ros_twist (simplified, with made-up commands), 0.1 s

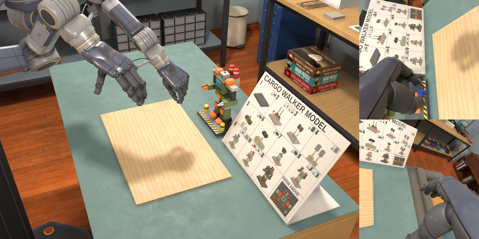R 483 -61 411, 0 0 -100, 100 0 0, 96, tips 15 -12 123, 21 106 124, 4 106 125, -13 107 122, -28 104 102. L 531 316 165, 12 23 -97, -88 47 1, 1, tips 15 -35 124, 17 -59 126, 7 -44 63, -10 -42 56, -22 -42 51. Base. Camera 827 -809 914, -20 78 -59, 97 25 -1

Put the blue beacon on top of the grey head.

right_twist: {linear: {x: 0.000, y: 0.000, z: 0.000}, angular: {x: 0.00, y: 0.00, z: 0.00}}
right_gripper: {position: 0.096}
right_thumb: {thumb_x: 0.000, thumb_y: 0.000, thumb_z: 0.000}
right_index: {index_x: 0.000, index_y: 0.000, index_z: 0.000}
right_middle: {middle_x: 0.000, middle_y: 0.000, middle_z: 0.000}
right_ring: {ring_x: 0.000, ring_y: 0.000, ring_z: 0.000}
right_little: {little_x: 0.000, little_y: 0.000, little_z: 0.000}
left_twist: {linear: {x: 0.163, y: 0.152, z: 0.107}, angular: {x: 0.01, y: 0.00, z: -0.16}}
left_gripper: {position: 0.000}
left_thumb: {thumb_x: 0.000, thumb_y: 0.000, thumb_z: 0.000}
left_index: {index_x: 0.000, index_y: 0.000, index_z: 0.000}
left_middle: {middle_x: 0.000, middle_y: 0.000, middle_z: 0.000}
left_ring: {ring_x: 0.000, ring_y: 0.000, ring_z: 0.000}
left_little: {little_x: 0.000, little_y: 0.000, little_z: 0.000}
cmd_vel: {linear: {x: 0.000, y: 0.000}, angular: {z: 0.00}}
